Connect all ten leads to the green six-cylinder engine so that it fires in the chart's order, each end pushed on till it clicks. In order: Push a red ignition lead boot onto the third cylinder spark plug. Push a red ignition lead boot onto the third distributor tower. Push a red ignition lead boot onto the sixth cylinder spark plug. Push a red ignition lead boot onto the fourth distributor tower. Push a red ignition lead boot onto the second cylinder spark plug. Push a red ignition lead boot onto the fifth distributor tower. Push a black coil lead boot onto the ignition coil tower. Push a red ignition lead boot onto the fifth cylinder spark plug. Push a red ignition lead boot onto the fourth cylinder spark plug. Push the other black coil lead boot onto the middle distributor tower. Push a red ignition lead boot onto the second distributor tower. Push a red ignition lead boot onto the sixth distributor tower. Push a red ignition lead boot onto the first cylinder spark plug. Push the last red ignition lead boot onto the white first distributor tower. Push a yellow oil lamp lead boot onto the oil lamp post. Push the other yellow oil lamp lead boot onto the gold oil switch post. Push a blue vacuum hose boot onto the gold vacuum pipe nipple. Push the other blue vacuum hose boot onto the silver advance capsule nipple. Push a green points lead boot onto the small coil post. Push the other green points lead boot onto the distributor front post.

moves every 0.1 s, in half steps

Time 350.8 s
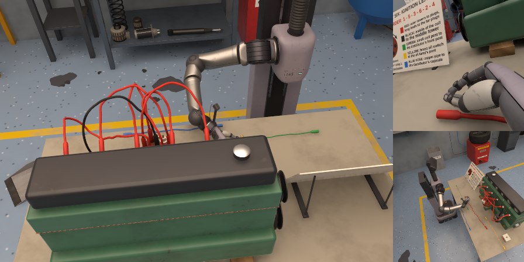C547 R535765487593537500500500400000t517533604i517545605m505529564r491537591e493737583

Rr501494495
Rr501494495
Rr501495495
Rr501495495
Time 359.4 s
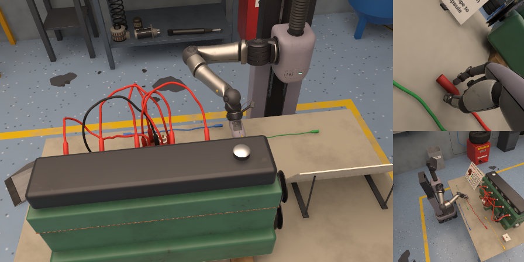C547 R537774491506600500513500401003t517532604i518567605m505529564r489566602e490723577

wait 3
R501502499t501501500
R501500499t501502500
hold
Rt501503500
hold
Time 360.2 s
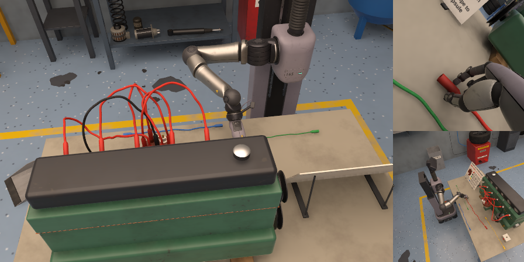C547 R537774491506600500513500401001t517534604i518567605m505529564r489566602e490723576

Rt501501500
Rt500499500
Rt500497500
Rt501494501i500494500
Rt501493502i501496501
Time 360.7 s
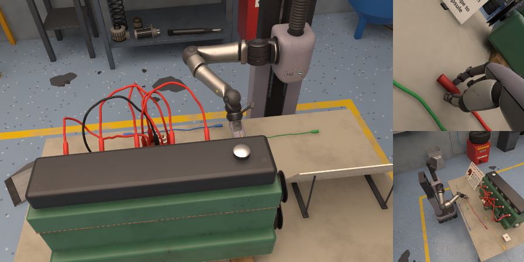C547 R537774491506600500513500401001t517533605i518564605m505529564r489566602e490723576

Rt501492502i501496501
Ri501496501
Ri500496500
Rt500496501i500495500
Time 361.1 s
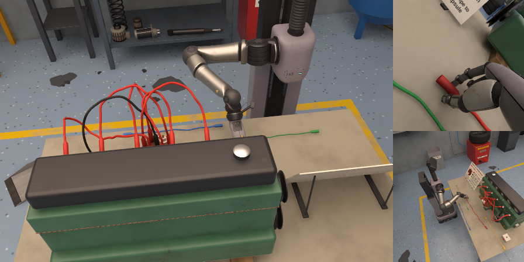C547 R537774491506600500513500401002t518530606i519560607m505529564r489566602e490723576

Rt500499501i499494500
Rt500502501i499494500
Rt500503500i499494499
Rt500504499i499492498
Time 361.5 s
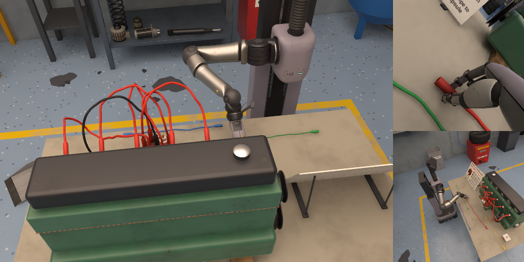C547 R537773491506600500513500401000t518531606i518555607m505529564r489566602e490723576

Rt500504499i500492498
Rt500501499
Rt500499499
Rt499497499
